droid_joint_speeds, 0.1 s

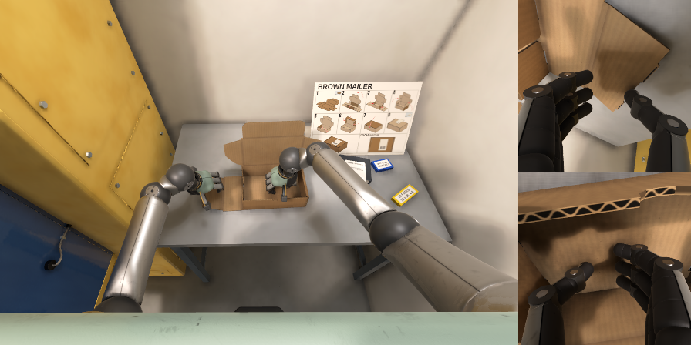R joints 37 11 -39 61 -57 -57 -2, 608 -76 874, 22 9 -97, -3 100 8, 26, tips 0 -23 145, 23 19 146, 0 21 146, -23 21 147. L joints 7 8 -3 91 -40 -66 -26, 584 182 908, 43 -15 -89, -26 92 -28, 38, tips 0 34 147, 23 -22 147, 0 -22 147, -23 -22 147. Torso joints 927. Base. Head 0 54. Camera 121 3 1644, 58 0 -81, 0 -100 0

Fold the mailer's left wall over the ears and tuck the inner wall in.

[0.00, 0.00, 0.00, -0.01, 0.00, 0.00, 0.00, 0.80, 0.000, 0.000, 0.000, 0.000, 0.000, 0.000, 0.000, 0.000, 0.000, 0.000, 0.000, 0.000, 0.04, -0.12, -0.07, 0.14, -0.03, -0.22, 0.10, 0.82, 0.000, -0.013, -0.001, 0.000, 0.000, 0.000, 0.000, 0.000, 0.000, 0.000, 0.000, 0.000, 0.000, 0.000, 0.000, 0.00, 0.00, 0.00]
